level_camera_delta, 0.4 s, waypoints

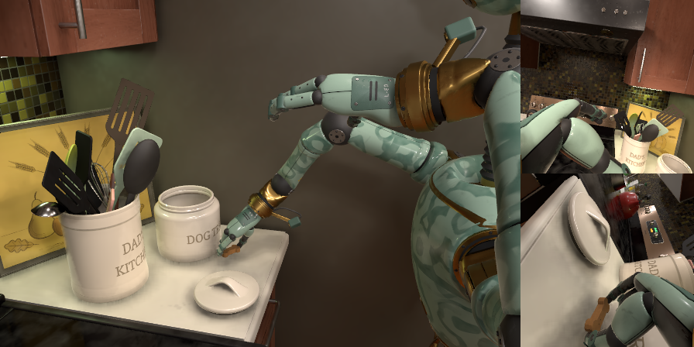R -76 519 860, -36 89 28, -73 -8 -68, 30, tips 12 9 104, 12 66 105, 6 37 55. L 64 111 484, -31 50 81, 95 23 21, 81, tips 13 10 103, 18 -89 104, 3 -89 105. Camera 548, 0 36 93, 100 1 0

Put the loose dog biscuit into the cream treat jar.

R501453500481526504485t501515498i501486498m500501498 L501500500500500500500
